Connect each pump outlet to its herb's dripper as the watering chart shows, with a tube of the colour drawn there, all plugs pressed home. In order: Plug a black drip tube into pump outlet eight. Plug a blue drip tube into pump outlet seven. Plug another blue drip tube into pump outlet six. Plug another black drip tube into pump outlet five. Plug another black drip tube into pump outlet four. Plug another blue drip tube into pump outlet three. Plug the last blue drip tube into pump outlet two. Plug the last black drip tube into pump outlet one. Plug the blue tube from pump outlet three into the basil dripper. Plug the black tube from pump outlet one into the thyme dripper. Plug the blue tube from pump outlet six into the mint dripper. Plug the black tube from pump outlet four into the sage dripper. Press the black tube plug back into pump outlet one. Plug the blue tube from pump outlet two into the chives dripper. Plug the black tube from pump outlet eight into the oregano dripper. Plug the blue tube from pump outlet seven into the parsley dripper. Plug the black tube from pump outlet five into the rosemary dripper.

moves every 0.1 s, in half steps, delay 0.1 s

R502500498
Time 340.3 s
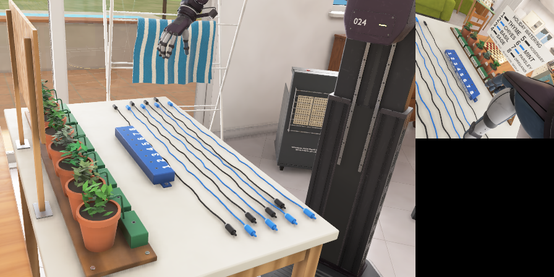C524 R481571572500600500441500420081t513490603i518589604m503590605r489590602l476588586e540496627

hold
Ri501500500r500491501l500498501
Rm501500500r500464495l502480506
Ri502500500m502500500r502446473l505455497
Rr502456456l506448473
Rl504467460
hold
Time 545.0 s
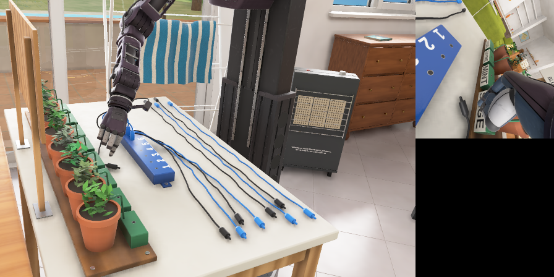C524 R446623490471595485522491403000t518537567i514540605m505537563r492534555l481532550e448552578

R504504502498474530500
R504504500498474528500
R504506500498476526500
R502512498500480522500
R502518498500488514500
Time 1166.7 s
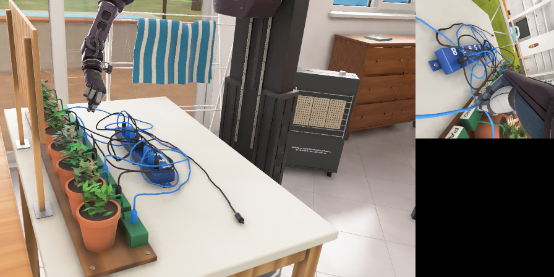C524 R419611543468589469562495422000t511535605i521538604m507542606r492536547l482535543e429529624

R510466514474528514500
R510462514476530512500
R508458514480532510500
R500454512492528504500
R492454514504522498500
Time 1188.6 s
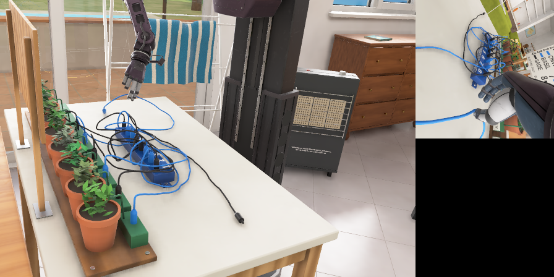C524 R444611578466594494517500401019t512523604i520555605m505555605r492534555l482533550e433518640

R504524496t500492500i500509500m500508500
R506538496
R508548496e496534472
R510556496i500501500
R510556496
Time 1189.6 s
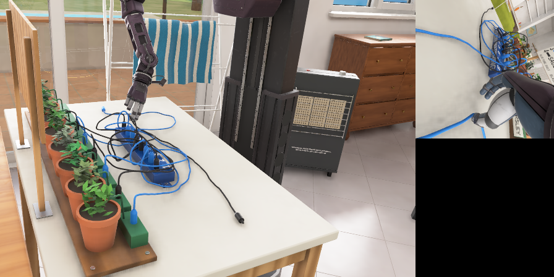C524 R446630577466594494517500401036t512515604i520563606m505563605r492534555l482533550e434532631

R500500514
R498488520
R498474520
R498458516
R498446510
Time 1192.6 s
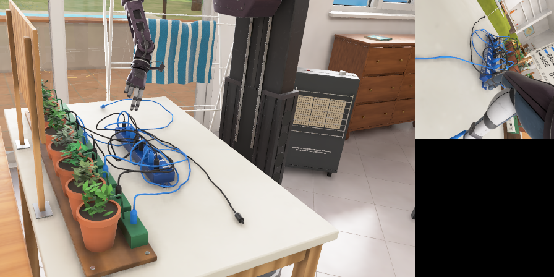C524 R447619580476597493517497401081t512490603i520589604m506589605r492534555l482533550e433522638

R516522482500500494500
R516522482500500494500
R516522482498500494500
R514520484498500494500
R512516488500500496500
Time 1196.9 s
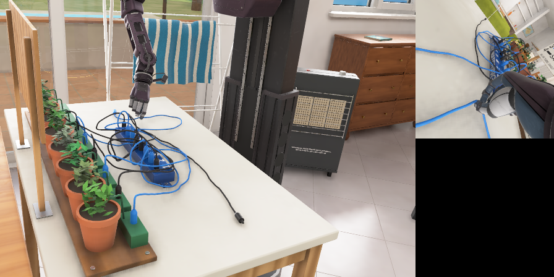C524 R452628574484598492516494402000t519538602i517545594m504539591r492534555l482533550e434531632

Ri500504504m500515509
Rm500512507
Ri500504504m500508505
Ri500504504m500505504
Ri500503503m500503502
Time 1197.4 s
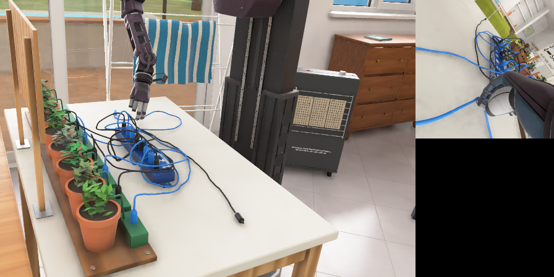C524 R452628574484598492516494402000t519543600i517552600m504557603r492534555l482533550e434531632

Ri500503503
Ri500503503
Ri500503502
hold
R498492502502498500500t492474508i502496501m502495500
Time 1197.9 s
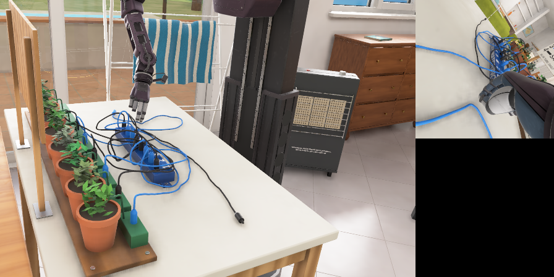C524 R452628574484598492516494402000t521550596i517559605m504560605r492534555l482533550e434531632

R494480508502494498500
R492472512506488496500i502496500
R492472514510478494500
R492474512512470492500
R492476510512466490500
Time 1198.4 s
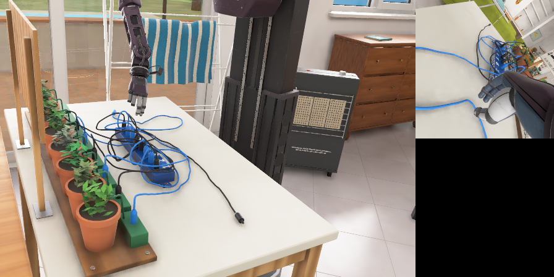C524 R451623577487599495527498404018t513525604i520555605m506555605r492534555l482533550e432526634

R490480508512464490500
R488484508512464490500
R486490508512464490500
R484492510512464490500
R484496508512464490500
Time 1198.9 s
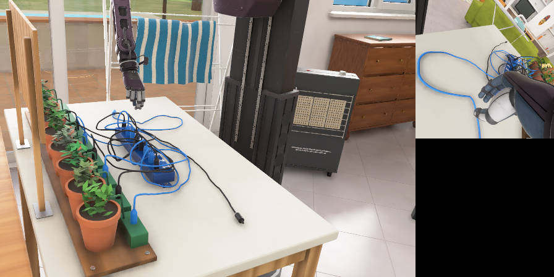C524 R447619580497600503558504419018t513524604i520555605m506555605r492534555l482533550e427517628

R484498506510464490500e496506486
R484500504508462490500e498514486
R484502504508462490500e498518480
R482502500506462490500e494514468
R482502500504464490500
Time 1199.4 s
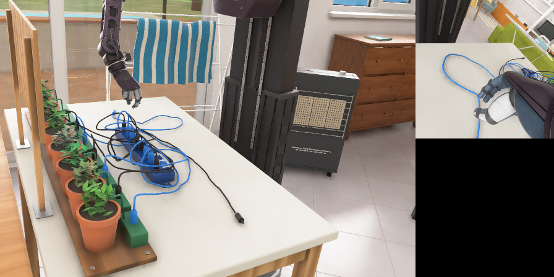C524 R443619581503600509580503440018t513524604i520555605m506555605r492534555l482533550e426519625

R482502498502462492500
R482504498502462494500
R478504500502462494500
R476504500500462494500
R474504502500460494500
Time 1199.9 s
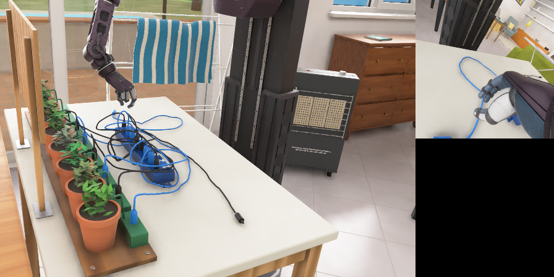C524 R438620581506599512595498469018t513524604i520555605m506555605r492534555l482533550e425523616

R470506504498460496500
R466506506498464498500
R464506506498468498500
R466506506500474500500
R470506506500482500500
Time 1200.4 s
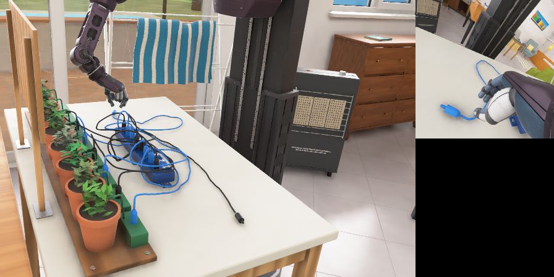C524 R429622583506599512600494502018t513524604i520555605m506555605r492534555l482533550e425527605

R478504504500490500500
hold
hold
R502498500
hold
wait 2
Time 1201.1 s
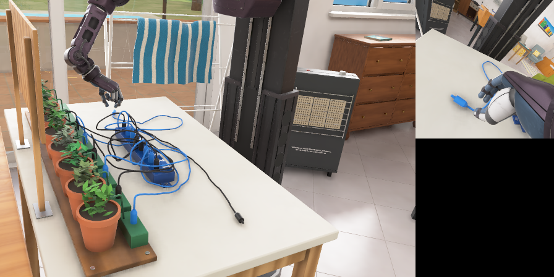C524 R425623583505599513600494506018t513524604i520555605m506555605r492534555l482533550e426529604

hold
R504500502
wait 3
R502506512502500502500
R502514526504498502500
R504524534504496500500
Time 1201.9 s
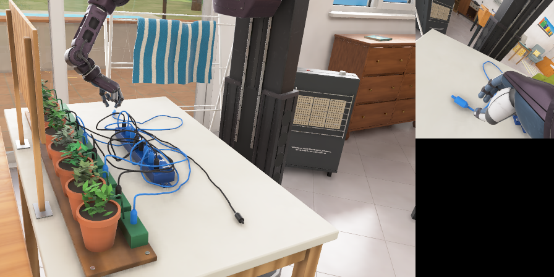C524 R426623584505599513600494506018t513524604i520555605m506555605r492534555l482533550e426529604

R504530532504496500500
R504534522504496500500
R502532510
R502524502
R502516500502500502500
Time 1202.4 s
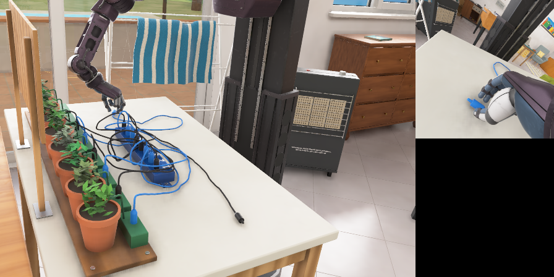C524 R426631591505599516599494509018t513524604i520555605m506555605r492534555l482533550e429536602

R502508500
hold
hold
R502506502498500496500
R502506502496500492500
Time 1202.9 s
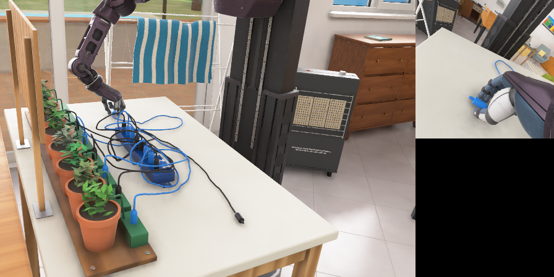C524 R426632591504599517599494509018t513524604i520555605m506555605r492534555l482533550e430537601

hold
R504506502t499498501
R504506502500500498500
hold
hold
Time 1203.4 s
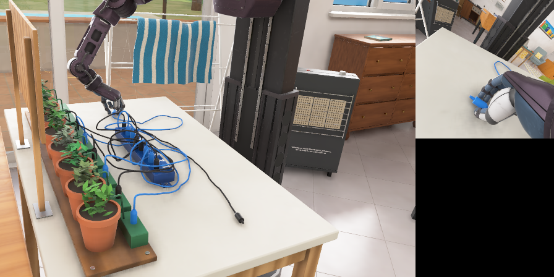C524 R426632591507599515599492509018t512525604i520555605m506555605r492534555l482533550e430538601

Rt500503501i500496500m500495500
Rt501504499i500498499m500497499
Rt501510497i499495499m499495498r500500498l501500499
Rt502517495i499492498m499492497l501500498
Rt502517495r500500497
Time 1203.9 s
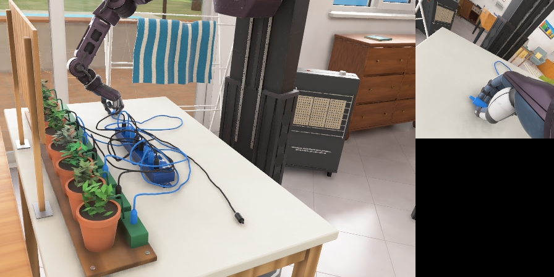C524 R425632591507599515599492509011t513528604i520551605m505551604r492534554l482533549e430538601

Rt501514495m500493497l501500498
Rt501514495i499493497r500500498l500500498
Rr500500498
Rr500500498l500500498
R506498500
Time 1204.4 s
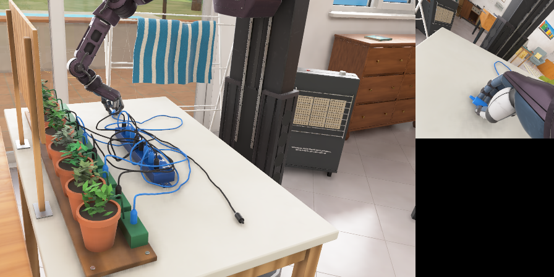C524 R425632591507599515599491509009t513529604i520550605m505550605r492534551l482533546e430538601

R506488498r500500498l500501498
R504470496
R502456494t501509497i499496499m500496498r499501498
R504448494l500501499
R504448494
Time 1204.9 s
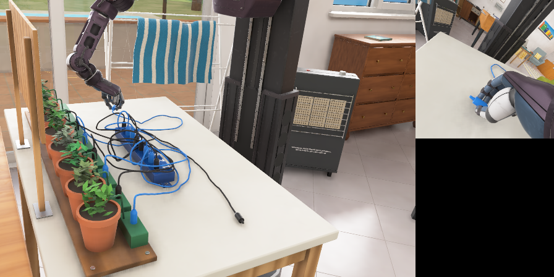C524 R426625590507599515599491509010t513529604i520551605m506551605r491535548l482534544e427531605

R502464496r500501499l500501499
hold
hold
hold
R498488498494502502500
R490476496486506504500
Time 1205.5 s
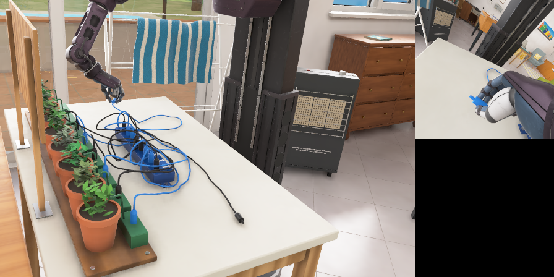C524 R426621590508599515599491509010t513529604i520551605m506551605r492535547l482535543e425527607

R484466496476510506500
R482466494470512506500
R484470494466514508500t500509497i499494498m499495498r500501499
R484476492464514508500t500508498
R484480490462516508500
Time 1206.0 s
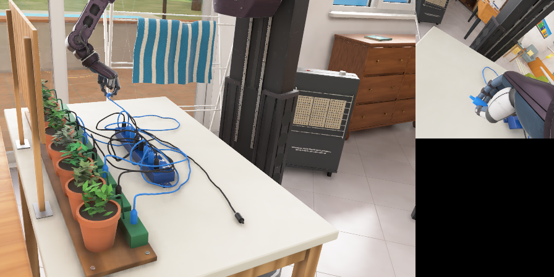C524 R421613588502600491600498501010t513529604i519551605m505551605r492536547l482535543e425519622

R486486490464516508500
R488490490464518508500t501510497
R490494490464518510500i500496499
R490496490466518510500i500495499
R492498490466518510500t501512496i499494498m500494498
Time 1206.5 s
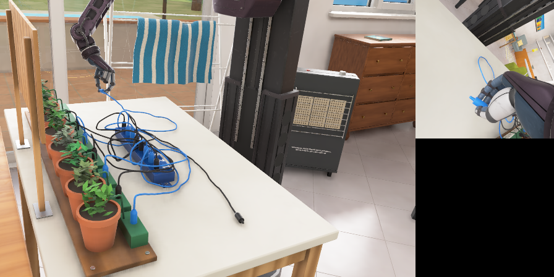C524 R418611585493593464599502487010t512528604i519550605m505551605r492536547l482535543e428518630

R494500488466520510500t501509497i499495498m500496498
R496502488466520512500t501510497m500495498
R496502488466520514500
R496502488468520514500t501512496i499495498
R498502486468522514500t501513496i499494498m500494498
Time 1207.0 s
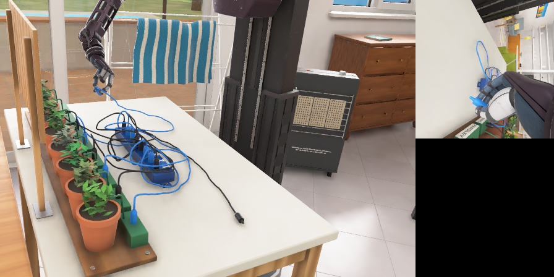C524 R415610581475576439595506468010t512528604i520550605m505551605r492536547l482535543e432521638

R498504486468522514500t501512496
R498504484468520514500t502513496m500493497
R498504484470520516500i499493498
R498504482470520516500t502514495e514530502
R498504480468522516500t501513496e516536498
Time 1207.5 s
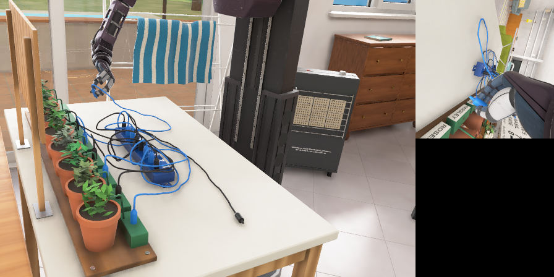C524 R413611577455553428586505450009t512529604i520550605m506550605r492536547l482535543e436527641

R498504476468520518500t501511497i499494498m499494498
R496504474470522518500t501513496m499493497
R494504470470522518500t502515495i499493498
R490504460472520516500t501512496i499494498m500494497
R476504438482512512500
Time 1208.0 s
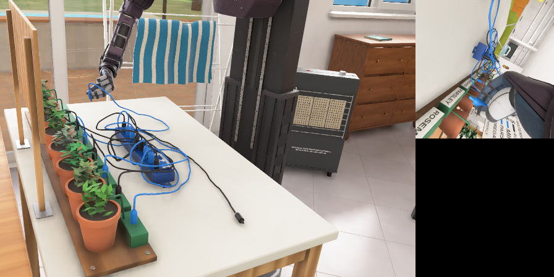C524 R411611571437529427576502435009t512529604i519550605m505550605r492536547l482535543e441536639

R463502416492506506500t501509497i499495498m500495498
R459500414t501507498i500496499m500496499
R467500428500500500500t501508498
R476498450t501511497i499495499m499495498
R486498468t501509498i499496499
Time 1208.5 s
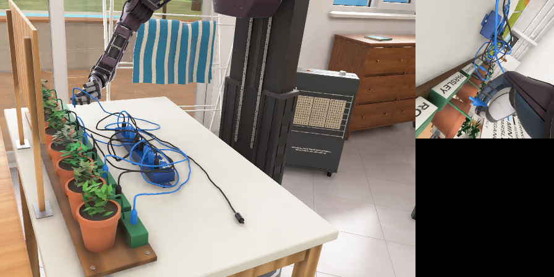C524 R402611553432519429573500431010t512528604i520550605m506551605r492536547l482535543e441546626

R494498484t501506498i499497498m500497498
Rt501504499i500498499m500498499r500499501l500499501
R502500498t501503499r500499502l500499502
Rt501505498r500499503
Rt501509497i499496498m500496498r500500501
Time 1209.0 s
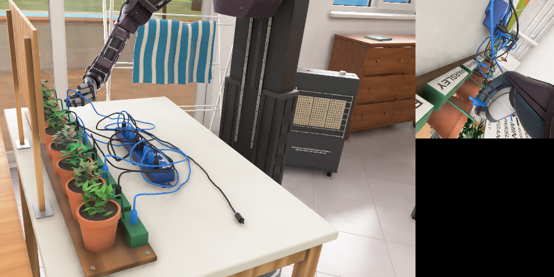C524 R401611550432519429572500431011t513527605i520551605m505551605r492535548l482534544e440546624

R502502500498500502500t501510497i499495498r500501499l501500499
R504508502496500504500m500495498
R506516502494500506500t501510497l500501499
R504518502l500501499
R504518500r500500499
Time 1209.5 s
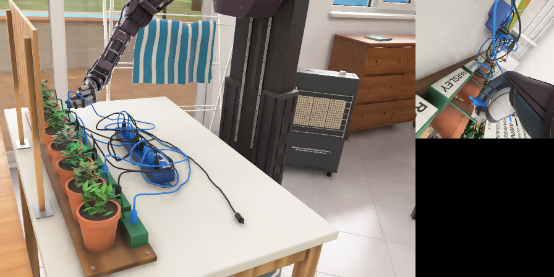C524 R401613550432516428573500431010t513528604i520550604m505550605r492536548l482534543e442549622

R502516500
R502514498
R500508498
R502504498
hold
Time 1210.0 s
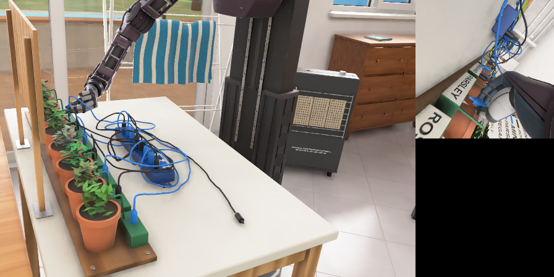C524 R401617550432515428573500431010t513528604i520550604m505550605r492536547l482535543e444552618

R502500500
hold
hold
R502502498
R502504498
R502506498
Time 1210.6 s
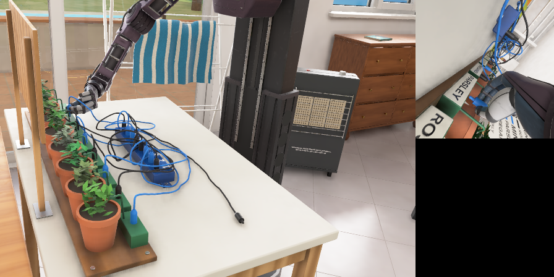C524 R401618550432515428572500431010t513528604i520550604m505550605r492536547l482535543e444553617

R502506498
R502506500
R502504500
R502504500
R502506498
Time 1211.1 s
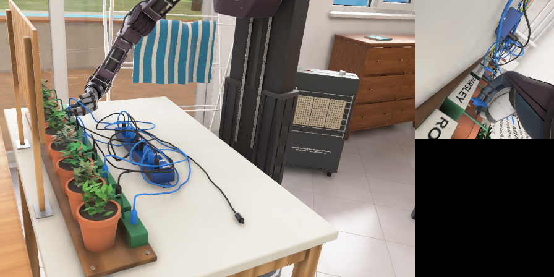C524 R401619550432514428572500431010t512528604i520550604m505550605r492536547l482535543e445554615

Rt501512497i499494499m500494498
R502506500t502513496i499494498m500493497
Rt503515495i499493498
R500504500t503514496
Rt503512496i499494498
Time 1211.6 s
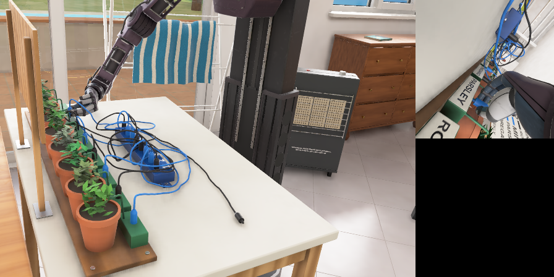C524 R401620550432514428572500431009t511529604i519550605m506551605r492536547l482535543e445555614

Rt503511496i499495498m499494497
Rt504509497m499495498
Rt504508498i500496499
Rt504512496i500495498m499494497
R500504500t504517494i499492497m499492496
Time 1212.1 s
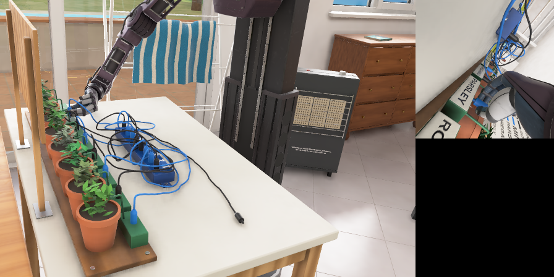C524 R401620550432514428572500431010t511528604i519550605m505550605r492536547l482535543e445555614

Rm500492496
R500506500t504518493i499491497m500491496
Rt505520493i499490497m500490496
R500506498
hold
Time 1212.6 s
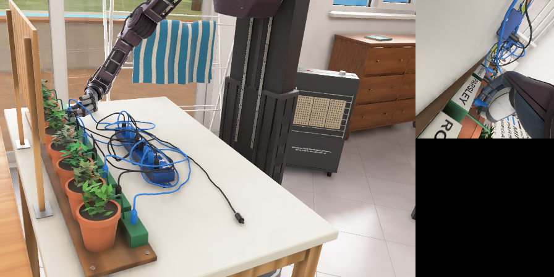C524 R401620550432514428572500431009t512529604i519550605m505550605r492536547l482535543e446556613

Rt504516494i499492497m500492496
Rt504511496i499494497m500494497
Rt504508498i500496498m500496498
Rt503505499i500497499m500497499
R500502500t501502500i500499500m500499500
